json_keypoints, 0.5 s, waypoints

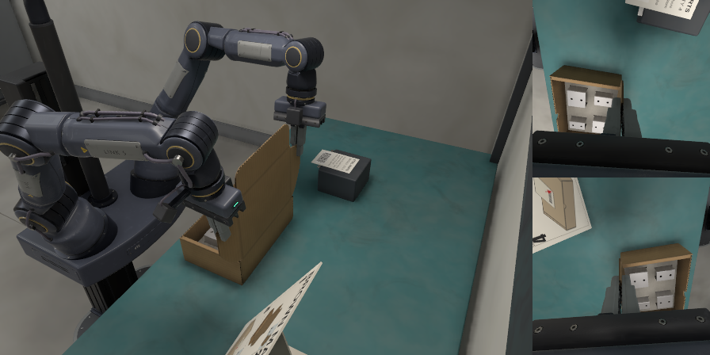R 557 -158 191, 2 17 -98, -100 9 0, 2. L 557 160 190, 2 -17 -98, 100 9 1, 2. Base. Camera 919 -594 724, -41 69 -59, 87 49 -4
{"right": {"points": [554.4, -179.1, 308.8, 567.7, -159.4, 190.7, 545.7, -157.5, 190.6]}, "left": {"points": [554.8, 180.8, 308.6, 568.5, 161.0, 190.5, 546.4, 159.1, 190.3]}, "base": [0.0, 0.0, 0.000]}

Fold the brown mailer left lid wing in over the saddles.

{"right": {"points": [530.0, -170.8, 309.1, 548.3, -157.2, 190.9, 530.2, -148.1, 190.9]}, "left": {"points": [530.5, 173.6, 308.8, 549.7, 159.5, 190.8, 531.5, 150.6, 190.6]}, "base": [-0.1, 0.1, 0.000]}
